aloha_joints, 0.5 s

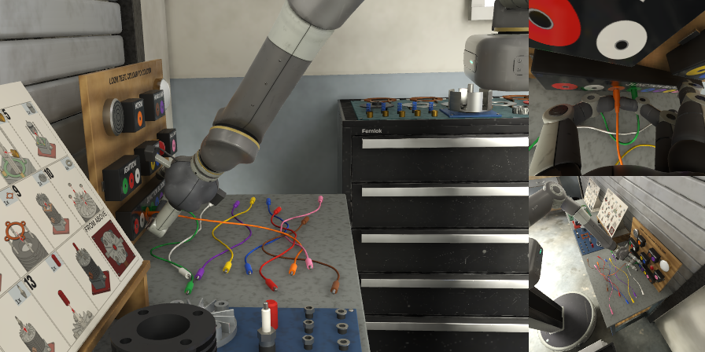R joints -55 81 -43 97 37 -12 101, 739 94 56, 70 -32 -65, -1 -90 43, 3, tips 0 -14 157, 30 105 171, 0 12 159, -30 106 171. Torso joints 904. Base. Camera 275 1131 411, 22 -94 -24, -97 -22 -3
[-0.962, 1.414, -0.747, 1.685, 0.654, -0.211, 1.763, 0.02, 0.000, -0.014, 0.157, 0.030, 0.105, 0.171, 0.000, 0.012, 0.159, -0.030, 0.106, 0.171, 0.904, 0.000, 0.000, 0.000]

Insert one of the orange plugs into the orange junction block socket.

[-0.943, 1.432, -0.763, 1.630, 0.652, -0.176, 1.746, 0.00, 0.000, 0.006, 0.142, 0.030, 0.098, 0.175, 0.000, -0.021, 0.133, -0.030, 0.096, 0.176, 0.904, 0.000, 0.000, 0.000]
